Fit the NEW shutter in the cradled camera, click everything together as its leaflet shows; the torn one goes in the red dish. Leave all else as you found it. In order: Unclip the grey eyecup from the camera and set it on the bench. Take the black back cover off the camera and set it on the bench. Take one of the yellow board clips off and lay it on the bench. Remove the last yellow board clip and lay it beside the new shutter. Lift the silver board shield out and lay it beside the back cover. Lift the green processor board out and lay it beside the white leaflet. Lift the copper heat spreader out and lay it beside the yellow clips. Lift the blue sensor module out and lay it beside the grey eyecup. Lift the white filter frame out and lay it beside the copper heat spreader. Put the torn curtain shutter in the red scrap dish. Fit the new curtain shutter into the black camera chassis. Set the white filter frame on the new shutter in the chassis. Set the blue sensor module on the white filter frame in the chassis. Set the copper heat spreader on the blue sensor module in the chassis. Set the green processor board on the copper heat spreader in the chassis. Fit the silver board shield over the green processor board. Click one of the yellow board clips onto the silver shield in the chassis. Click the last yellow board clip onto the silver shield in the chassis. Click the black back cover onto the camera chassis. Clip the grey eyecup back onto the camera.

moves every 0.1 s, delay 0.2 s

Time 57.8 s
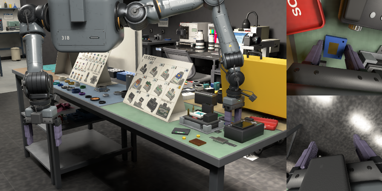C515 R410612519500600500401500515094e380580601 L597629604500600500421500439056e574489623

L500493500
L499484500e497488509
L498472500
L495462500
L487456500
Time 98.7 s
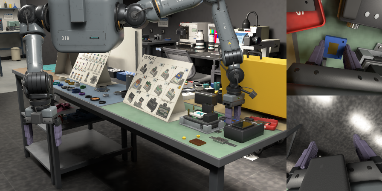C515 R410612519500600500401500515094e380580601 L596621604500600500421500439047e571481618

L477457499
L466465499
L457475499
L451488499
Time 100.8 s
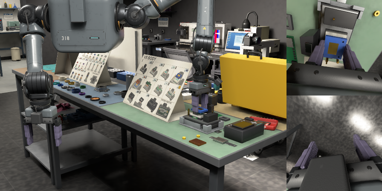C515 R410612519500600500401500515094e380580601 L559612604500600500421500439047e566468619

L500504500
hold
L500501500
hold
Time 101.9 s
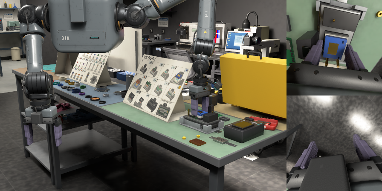C515 R410612519500600500401500515094e380580601 L559615604500600500421500439056e567471618

L500496500
L500490500
L500484500
L500479500
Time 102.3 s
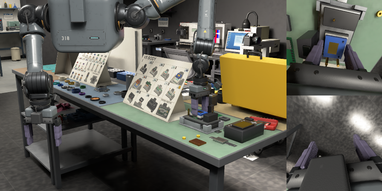C515 R410612519500600500401500515094e380580601 L559613604500600500421500439054e566469619

L499478494
L497482484
L495488471e499497500
L493493460
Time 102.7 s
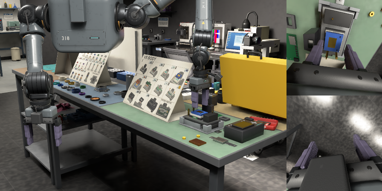C515 R410612519500600500401500515094e380580601 L559604601500600500421500439054e562461621

L492498452
L491502450
L491507451
L492512452
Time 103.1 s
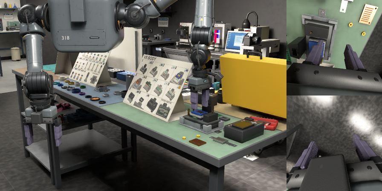C515 R410612519500600500401500515094e380580601 L555602581500600500421500439054e565467616

L492517455
L493523458
L494529466
L496532477
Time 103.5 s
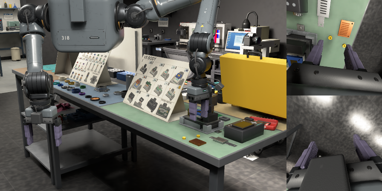C515 R410612519500600500401500515094e380580601 L551610561500600500421500439054e571486608

L498528488
L499520496
L500512498
L500507500
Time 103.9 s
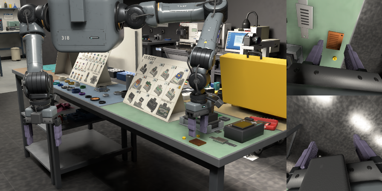C515 R410612519500600500401500515094e380580601 L549622555500600500421500439054e574505607

L500503500
hold
hold
L500505500
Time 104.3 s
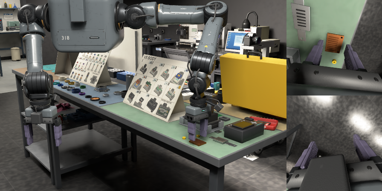C515 R410612519500600500401500515094e380580601 L549623555500600500421500439054e574508607

L500510500
L500512501
L500510500500500500460
L500506500500500500460
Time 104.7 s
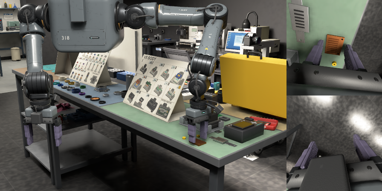C515 R410612519500600500401500515094e380580601 L549627555500600500421500439054e574511607

L500503500500500500460
L500501500500500500460
L500500500500500500490
L500500500500500500490
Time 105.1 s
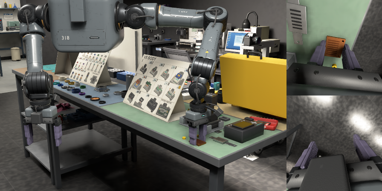C515 R410612519500600500401500515094e380580601 L549629555500600500421500439042e574513607

L500500500500500500490
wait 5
L500494500
L501486501
L502474506
L503465514
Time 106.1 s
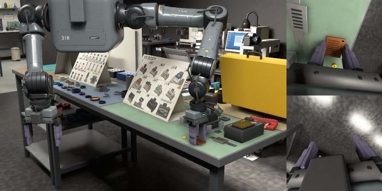C515 R410612519500600500401500515094e380580601 L549626555500600500421500439042e574510607

L504463525
L505467534500500500500
L506472540
L507477543
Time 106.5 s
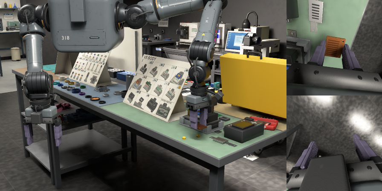C515 R410612519500600500401500515094e380580601 L552609567501600500421500439042e570483608

L508481545
L508485547
L508490547
L508496546
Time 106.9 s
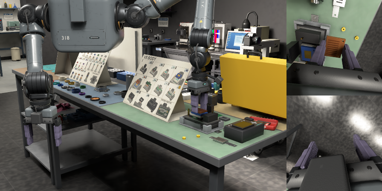C515 R410612519500600500401500515094e380580601 L555602585500600500421500439042e563464616

L507503540
L505508532
L503511518
L502512507
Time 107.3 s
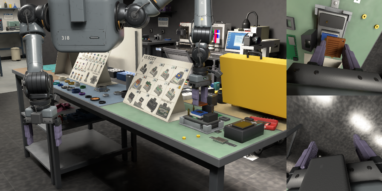C515 R410612519500600500401500515094e380580601 L559603602500600500421500439042e561459620

L501509502
L500504500
L500501500
hold
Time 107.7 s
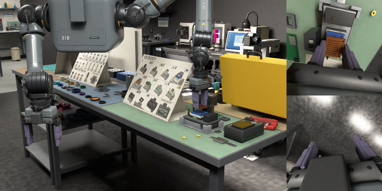C515 R410612519500600500401500515094e380580601 L559607604500600500421500439042e563463620

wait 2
L500506500
L500511500
L499511500
L500508500
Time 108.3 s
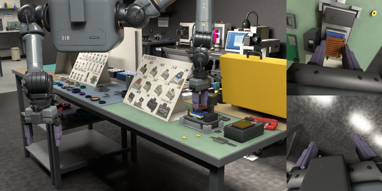C515 R410612519500600500401500515094e380580601 L559609604500600500421500439042e564465619

L500506500
L500504500
L500502500
hold
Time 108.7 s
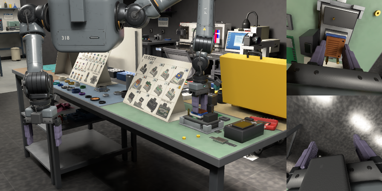C515 R410612519500600500401500515094e380580601 L559612604500600500421500439042e566468618

hold
L500501500500500500510
L500501500500500500509
hold
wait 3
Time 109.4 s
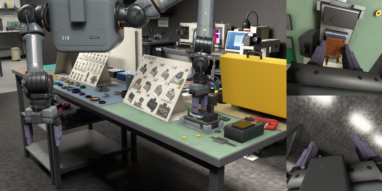C515 R410612519500600500401500515094e380580601 L559612604500600500421500439051e566468618

L500496500
L500490500
L501482500
L503476500
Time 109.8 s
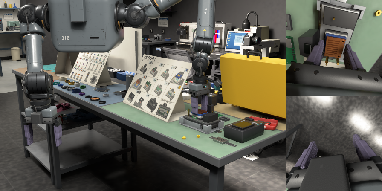C515 R410612519500600500401500515094e380580601 L559611604500600500421500439051e565466619

L512475504500500500495
L526478510
L535485519500500500482
L539494527
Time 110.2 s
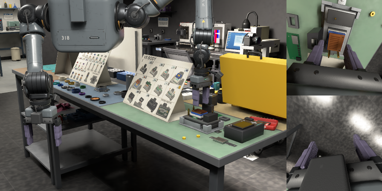C515 R410612519500600500401500515094e380580601 L563601605500600500421500439051e559456622

L534505535500500500491
L524513542
L513520545
L505527544
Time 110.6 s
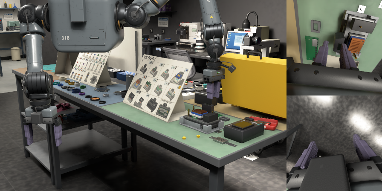C515 R410612519500600500401500515094e380580601 L579600618500600500421500439031e560458625

L499531537
L496534527
L496531516
L498523506
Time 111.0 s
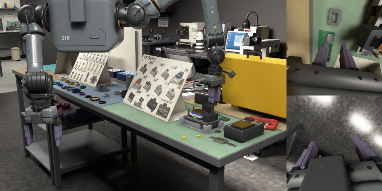C515 R410612519500600500401500515094e380580601 L581612635500600500421500439031e567471626

L500514501
L500507501
L500503500
hold
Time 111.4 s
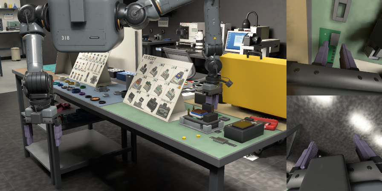C515 R410612519500600500401500515094e380580601 L580622638500600500421500439031e571478625

hold
L500500500
hold
L500503500
L500509500
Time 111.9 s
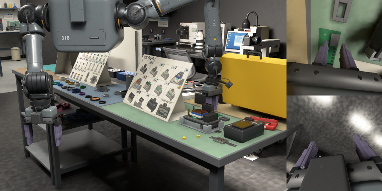C515 R410612519500600500401500515094e380580601 L580622638500600500421500439031e571478625

L500513500
L499513500
L500509500500499500469
L500505500
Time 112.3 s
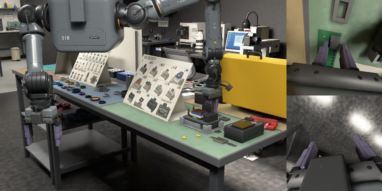C515 R410612519500600500401500515094e380580601 L580627638500600500421500439031e572483624

hold
hold
hold
hold
